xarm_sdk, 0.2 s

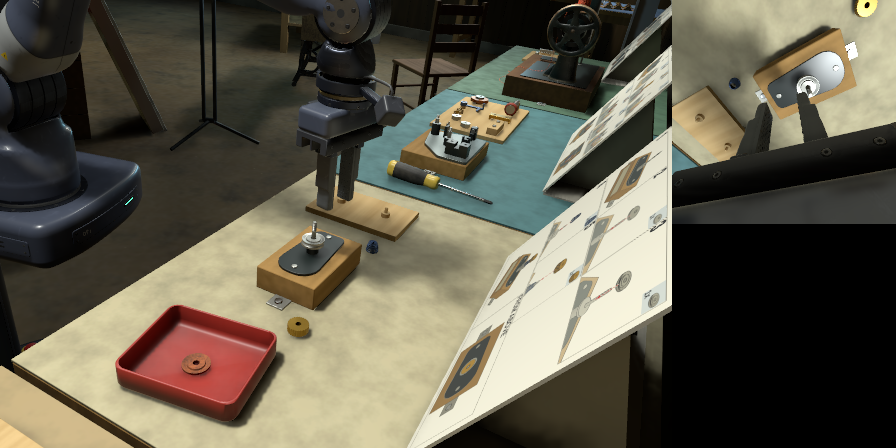R 582 -75 113, 1 0 -100, -44 -90 0, 30. Camera 702 -700 424, -16 86 -49, 97 23 9
arm.set_servo_cartesian([582.3, -74.7, 112.7, -179.8, -0.5, -26.1])
arm.set_gripper_position(236)

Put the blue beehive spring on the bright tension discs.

arm.set_servo_cartesian([604.4, -44.3, 112.0, -179.9, -0.4, -22.6])
